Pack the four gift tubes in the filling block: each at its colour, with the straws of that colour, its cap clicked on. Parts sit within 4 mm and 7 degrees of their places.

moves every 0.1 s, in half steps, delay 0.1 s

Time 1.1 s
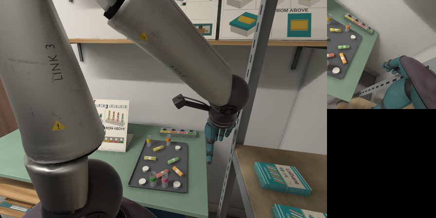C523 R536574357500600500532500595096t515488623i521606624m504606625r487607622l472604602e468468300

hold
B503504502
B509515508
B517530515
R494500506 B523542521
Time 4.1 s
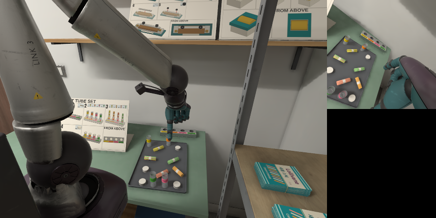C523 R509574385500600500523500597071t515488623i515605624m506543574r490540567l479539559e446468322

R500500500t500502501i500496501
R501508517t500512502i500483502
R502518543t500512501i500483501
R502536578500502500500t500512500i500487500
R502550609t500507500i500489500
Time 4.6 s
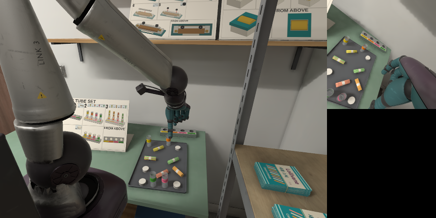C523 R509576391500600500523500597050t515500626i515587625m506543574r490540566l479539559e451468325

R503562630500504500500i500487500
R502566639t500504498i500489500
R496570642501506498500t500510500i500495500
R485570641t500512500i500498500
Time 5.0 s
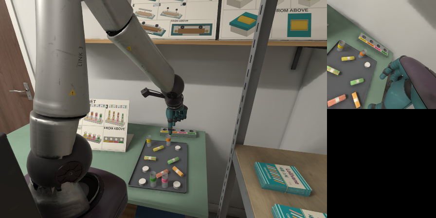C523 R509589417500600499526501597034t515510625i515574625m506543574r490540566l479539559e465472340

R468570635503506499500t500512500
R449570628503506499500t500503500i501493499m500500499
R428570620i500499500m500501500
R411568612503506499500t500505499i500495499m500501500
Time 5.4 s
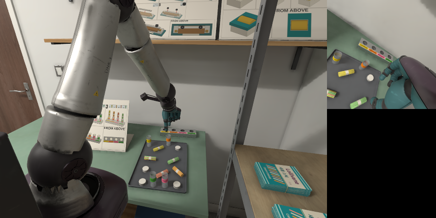C523 R501601438500600499528501596026t515516625i515571625m506544574r490540566l479539559e472480358

R404568605t501518497i501486497m500500498r500500497l500501498
R400570601501504498500t500503500i500503500m500499500r499500500l500500501
R408574591500504500500m500500501r500500501l500500501
R420578578r500500501
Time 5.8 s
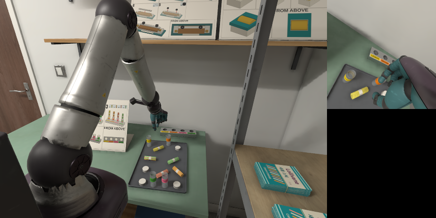C523 R486612453500600499530501595019t515523624i516571625m506543574r490540566l479539559e467489375

R444576555
R465568530503502499500
R486548512
hold
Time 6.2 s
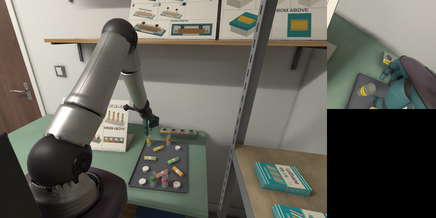C523 R478624461500600500532500595023t515520624i515574625m506544574r490540566l479539560e471499384

hold
hold
hold
hold
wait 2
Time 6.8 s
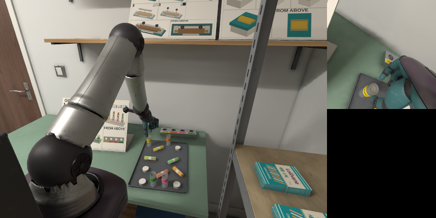C523 R478625461500600500532500595023t515520624i515574625m506544574r490540566l479539560e472500385

R500498496
hold
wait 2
R501512498
R500528500
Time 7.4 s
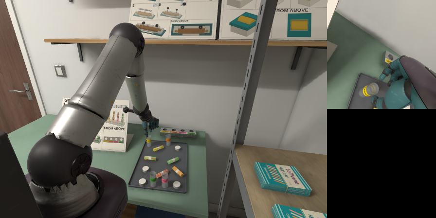C523 R478626461500600500532500595023t515520624i515574625m506544574r490540566l479539560e473500384

R500540500
R501542498e532538517
R501536498e528532512
R501526498e523526509
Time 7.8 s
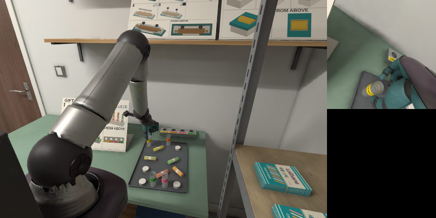C523 R478632461500600500532500595023t515520624i515574625m506544574r490540566l479539560e478506387

R501516498e513516506
Re505508503
hold
hold
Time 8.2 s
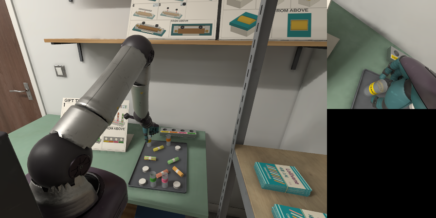C523 R478635461500600500532500595023t515520624i515574625m506544574r490540566l479539560e479508387

Rt500506500i500496500
hold
Rt500505500
Rt500504500i500497500
Rt500504500i500497500
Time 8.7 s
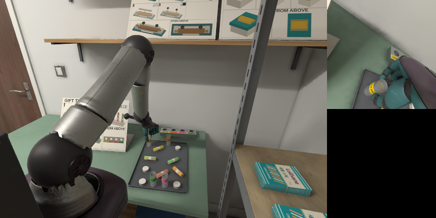C523 R478635461500600500532500595015t515527624i516570625m506544574r490540566l479539560e479508387

Rt500504500i500497500
Rt500504500i500497500
Rt500502500i500499500
Rt500504499i500496499m500500497r500500498l500500498
Rr500500497
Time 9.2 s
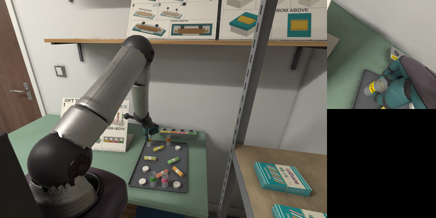C523 R478634461500600500532500595012t515529625i515568625m506544574r490540566l479539560e479508387

Rt500505498i500494499m500500497r500500497l501500497
Rm500500497r500500497
Rt500506499m500500497r500500497l500500498
Rm500500497r500501498l500501498
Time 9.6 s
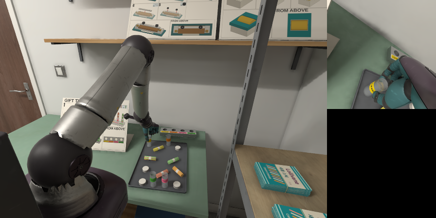C523 R478635461500600500532500595011t515530624i515567625m507544569r490540562l479539556e479508387

Rr500501498
Rm500500498l500501499
Rr500501498
R503484502499500502500e492490498
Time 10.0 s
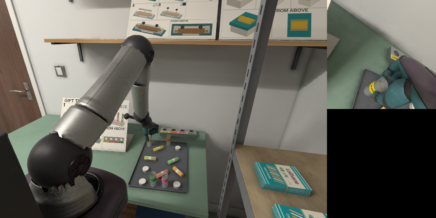C523 R478634461500600500532500595011t515530625i515567625m507544567r490541559l478541554e479508387

R510458511500500504500e476472490
R529438536503502514500e465470493
R555436575510502527500e458490512
R581446610512502531500e442526542
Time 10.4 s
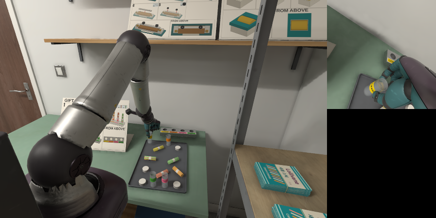C523 R482627467493600502533501595011t515530625i515567625m507544567r490542559l478541554e475504387

R593456633
R589470635501498503500
R582484631494498482500
R563506605491500472500
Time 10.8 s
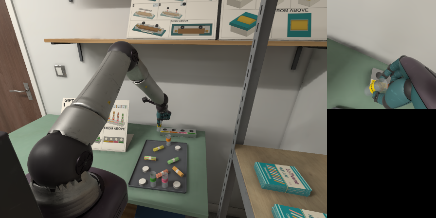C523 R497621489487599503532501595011t515530625i515568625m507544567r490542559l478541554e463517399

R538532572493500473500
R518540536495500481500
R509530512
hold
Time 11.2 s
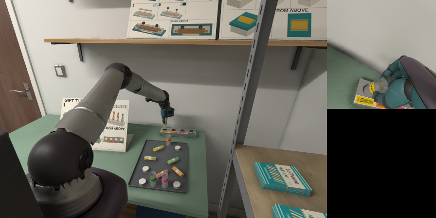C523 R503627499500600499532501595011t515530625i515568625m507544567r490542559l478541554e457532406

hold
hold
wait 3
R504500498
hold
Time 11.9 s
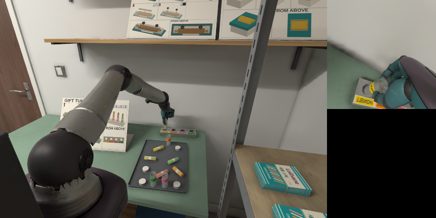C523 R503627499500600500532500595011t515530625i515568625m507544567r490542559l478541554e457532406

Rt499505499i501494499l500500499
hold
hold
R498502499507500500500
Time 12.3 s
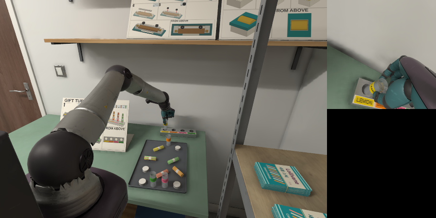C523 R503627499500600500532500595011t514529625i515567625m507544567r490542559l478541553e457533406

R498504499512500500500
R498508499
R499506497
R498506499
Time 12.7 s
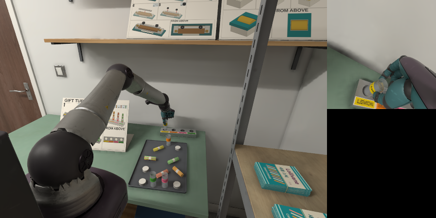C523 R503628500500600504532496595011t514529625i515567625m507544567r490542559l478541553e459531405

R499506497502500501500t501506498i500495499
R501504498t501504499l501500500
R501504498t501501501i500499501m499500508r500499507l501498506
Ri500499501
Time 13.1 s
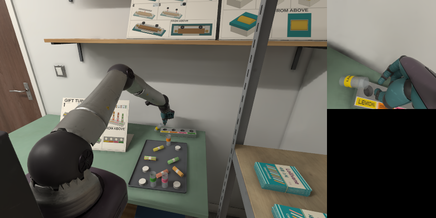C523 R503630500500600505532495595001t515537623i516561624m507544567r490541559l479540554e460532405

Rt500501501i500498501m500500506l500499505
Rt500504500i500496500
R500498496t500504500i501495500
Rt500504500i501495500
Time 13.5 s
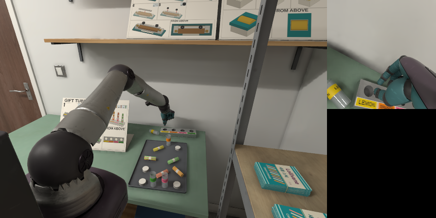C523 R503630500500600505532495595000t515539624i516558626m506544574r490541566l479539560e460532405

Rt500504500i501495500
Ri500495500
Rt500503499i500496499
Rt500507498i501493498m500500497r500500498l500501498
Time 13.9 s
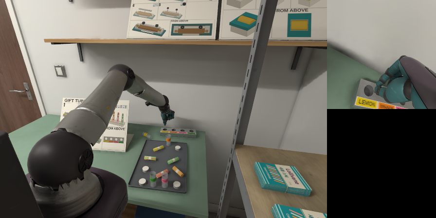C523 R503630500500600505532495595000t515541625i516554626m506544574r490541566l479539560e460532405

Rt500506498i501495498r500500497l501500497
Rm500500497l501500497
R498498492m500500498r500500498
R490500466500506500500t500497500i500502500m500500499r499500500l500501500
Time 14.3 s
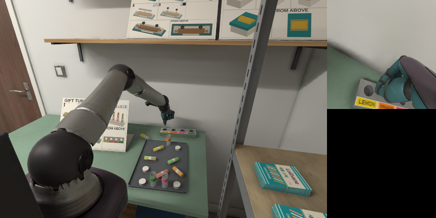C523 R503630500500600505532495595000t515542624i516553626m506544571r490541563l479539557e460531405

R478502433499512502500t500485500i499513500m500500502r500500502l500500502
R455508396501522510500t500479501i499519500m500500504r500500502
R437514380505526519500t500482500m500500502r500500502l500500502
R423518402509526531500m500500502r500500502
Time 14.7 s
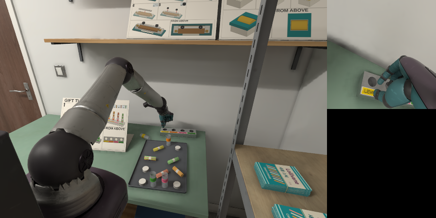C523 R498631488497600506540496592015t515526625i516568626m507544573r490540564l479539558e462518400

R417516440515522542500l500500501e645474438
R415514479520520547500e664524440
R412514503528518554500e680574438
R421514515530516551500e665606443
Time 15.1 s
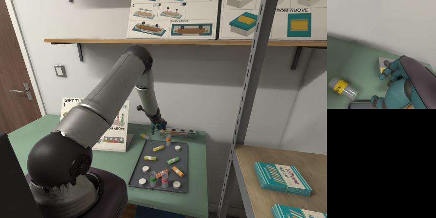C523 R483634479476596516553499585023t515520624i515573626m507544575r490540566l479539560e489518389

R432516520528512543500e630618455
R453514516520508529500e582598472
R473510510e543564486
hold
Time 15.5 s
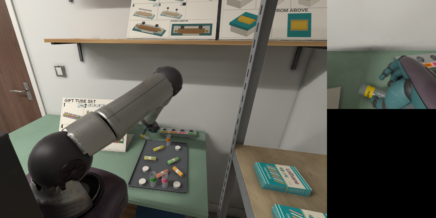C523 R471636482457585531558500581023t515520624i515573626m507544575r490540566l479539560e505534383

hold
hold
R499500497
hold
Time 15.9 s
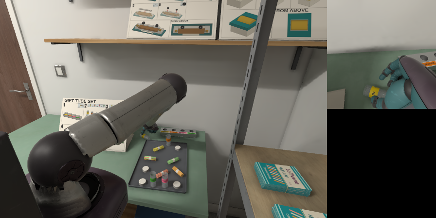C523 R471637483456584532559500581023t515520624i515573626m507544575r490540566l479539560e506535383

R497500498
hold
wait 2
R499500497
R499512497500498500500
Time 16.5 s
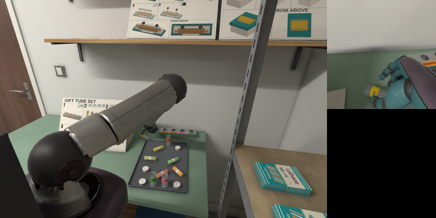C523 R470637483456584532559500581023t515520624i515573626m507544575r490540566l479539560e506536383

R499524497
R501536498499498502500
R500536500
R501532498
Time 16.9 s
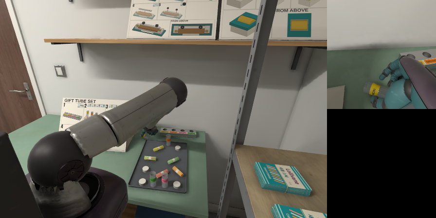C523 R470642483455584531558501582023t515520624i515573626m507544575r490540566l479539560e507540384

R499524497
R499514497
hold
hold
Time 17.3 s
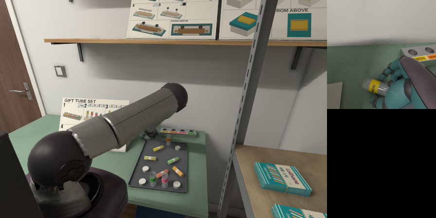C523 R470645483455584531558501582023t515520624i515573626m507544575r490540566l479539560e508544384

hold
Rt500506500i499494500
hold
Rt500505500i500493500
Rt500504500i501493500
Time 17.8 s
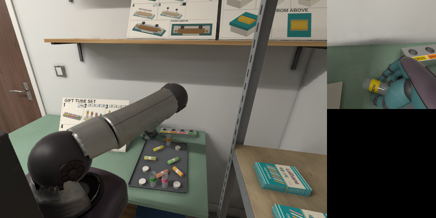C523 R470646483455584531558501582014t515526624i515566626m507544575r490540566l479539560e508544384

Rt500504500i501493500
Rt500501500i500497499
Rt500505499i500494498m500500498r500500499l500500499
Rt501506498i501493497m500500497r500500497l500500497
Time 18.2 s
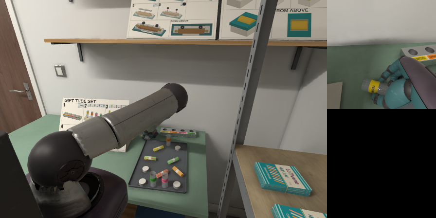C523 R470645483455584531558501582013t515526625i515564626m507544574r490540566l479539559e508544384

Rt501507498i501492498m500500497l501500497
Rm500500497r500500497
Rm500500497r500500497l501501498
Rm500500497
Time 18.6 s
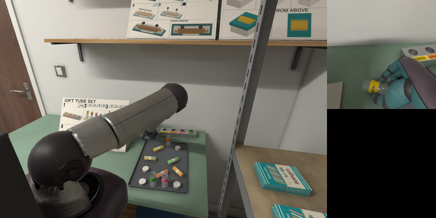C523 R470646483455584531558501582012t515527624i515564626m507544569r490540561l479540555e508544384

hold
Rm500500497r500501498l500501498
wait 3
R501498498
hold
hold
R501466498
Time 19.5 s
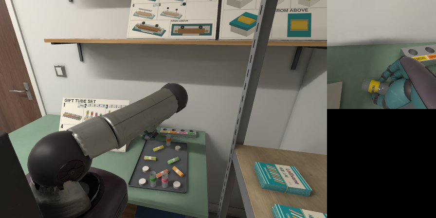C523 R470646483455584531558501582012t515527624i515564626m507544566r491541559l479541553e508544384

R503432495501498498500
R518398478501492498500
R541388455500486500500
R573406425500476500500
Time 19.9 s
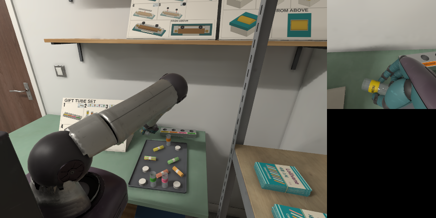C523 R473632480455584530555500584012t515527624i515563626m507544566r491541559l479541553e508530380

R596436399500466500500
R609466381500460500500
R614482377500456500500
R615496375500456500500e561508383
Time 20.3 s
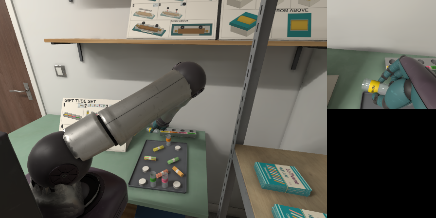C523 R489623462450584520537499593012t515527624i515563626m507544566r491541559l479541553e519524359

R612510381500456500500e549520399
R594542398499460502500e542546430
R573572422499464502500
R543586451499474502500
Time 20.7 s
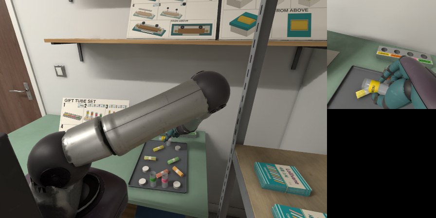C523 R507631443446584506511500599012t515527624i515563626m507544566r491541559l479541553e527530345

R520578475500484500500
R504550489
R499524497
hold
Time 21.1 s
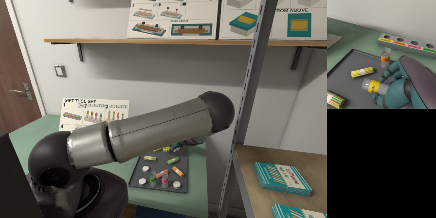C523 R509639441446584504507500600012t515527624i515563626m507544566r491541559l479541553e530539345

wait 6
R497498501
hold
hold
R497510498
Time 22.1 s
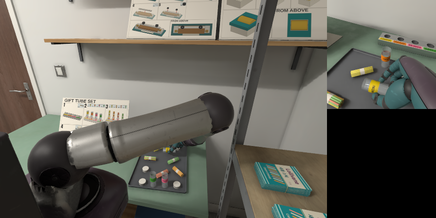C523 R509639441446584504507500600012t515527624i515563626m507544566r491541559l479541553e530540346

R495522497500498500500
R495526497
R497522498
R497514498
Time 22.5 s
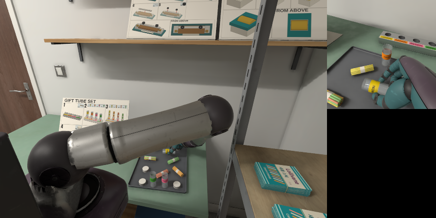C523 R508643441446584503506500600012t515527624i515563626m507544566r491541559l479541553e530543346

R497510498
Rt499506499
hold
hold
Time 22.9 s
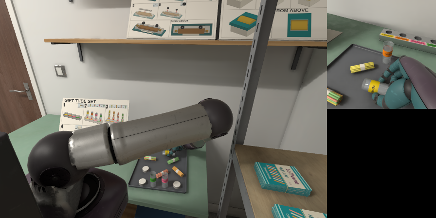C523 R508645441446584503506500600012t515526624i515563626m507544566r491541559l479541553e530544346

Rt500505499i501495499
Rt500502500i500498500
Rt500499500i500501500
Rt500497500i500503500
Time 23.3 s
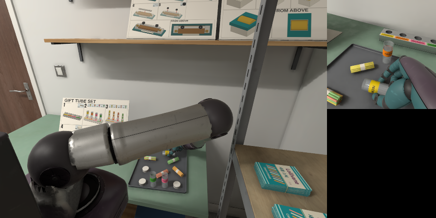C523 R508645441446584503506500600013t515526624i515564626m507544566r491541559l479541553e530544346

Rt500495500i500505500
Rt500492500i500510500m500499503r500500502l500499502
Rt500497500i500507500m500500505r500499505l500499504
Rm499500506l500499504
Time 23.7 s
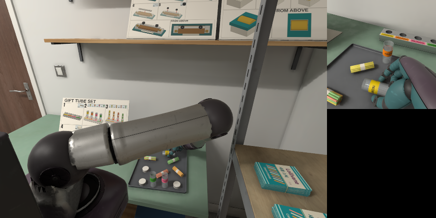C523 R508645441446584503506500600023t515519624i515572626m507543568r491541560l479540555e530544346

Rr499499504l500499504
Rm500500503l500500502
Rl500500501
hold
hold
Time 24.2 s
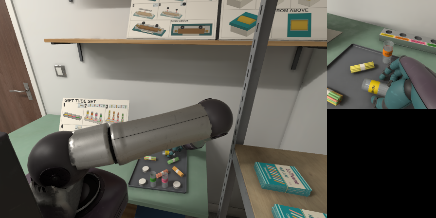C523 R508645441446584503506500600024t515520624i515574626m507543574r490540565l478539559e530544346

hold
R498496499r500500501
R498494499l501500501
R498490499
R497478498499500495500
R497464498499500486500
R491460499498500468500
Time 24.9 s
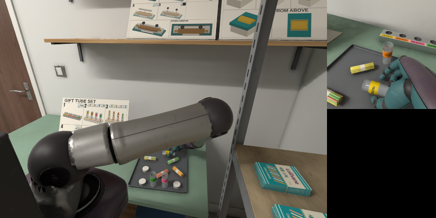C523 R508642441448585503506500600024t515520624i515574626m507543574r490540566l479539560e529540346

R488466500497500454500
R481474500496500444500
R482480499495500439500
R479482499496500437500
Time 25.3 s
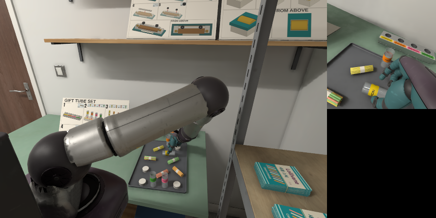C523 R507638441470595502506500600024t515520624i515574626m507543574r490540566l479539560e522523353

R481484500496500437500
R479486499496500437500
R479486499497500435500
R479488499497500435500
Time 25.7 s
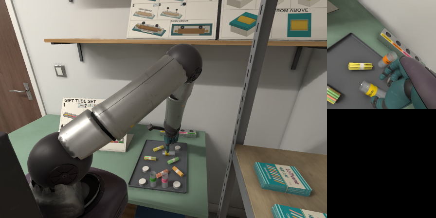C523 R505636441506600499506500600024t515520624i515574626m507543574r490540566l479539560e503508369

R478488501497500435500e333464607
R478490501496500437500e334484596
R478492501496500437500e342504587
R479500499495500443500e361520575
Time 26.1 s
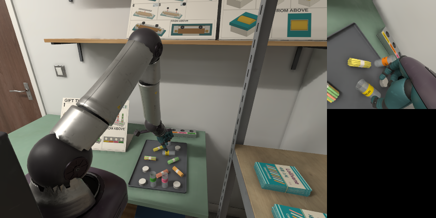C523 R503634441541591498506499600024t515520624i515574626m507543574r490540566l479539560e476503385

R478506498495500450500e386532562
R485508498496500467500
hold
hold
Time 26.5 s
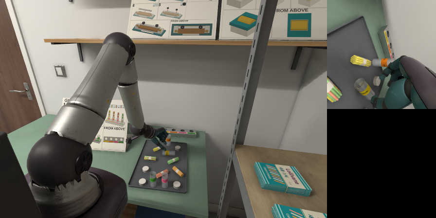C523 R501634442563577496506500600024t515520624i515574626m507543574r490540566l479539560e462507393

hold
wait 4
R502500497
hold
hold
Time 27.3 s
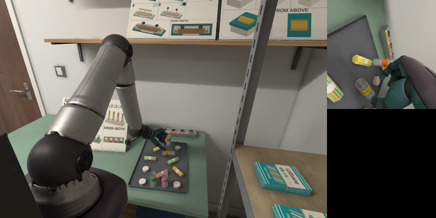C523 R501634441564577496506500600024t515520624i515574626m507543574r490540566l479539560e462507393

hold
R499516495500496500500
R498532492500492500500
R499544490
